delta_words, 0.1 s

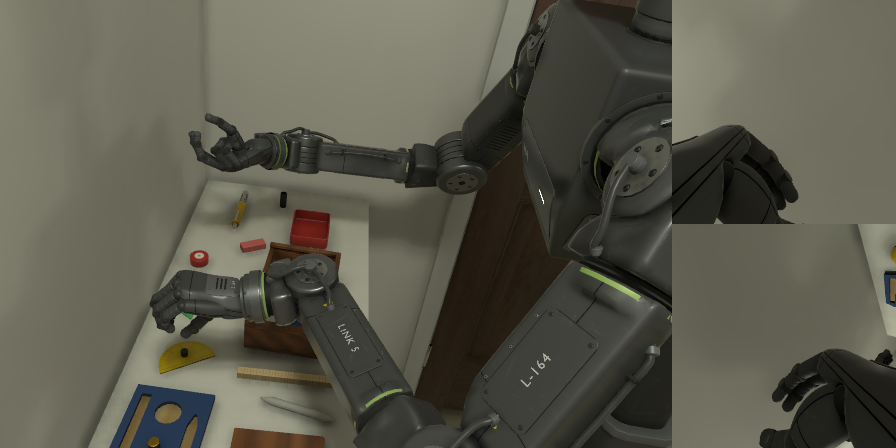R -164 428 838, -63 -76 -18, -46 55 -70, 24, tips 13 21 104, 20 58 105, 5 58 105, -8 34 56, -18 33 50. L -161 548 531, -66 75 -6, 75 66 6, 20, tips 15 0 104, 17 -32 94, 4 -34 92, -9 -32 89, -18 -35 82. Base. Camera 1516, 7 57 82, 99 -12 0

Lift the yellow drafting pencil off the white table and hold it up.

R left 3 down 12 away 24 tipnear 16 cw 7 tipright 12 open 1t500500500i500500500m500500500r500500500l500500500 L right 10 down 41 away 28 tipnear 6 cw 1 tipright 1 open 1t500500500i500500500m500500500r500500501l500499501 B500500500
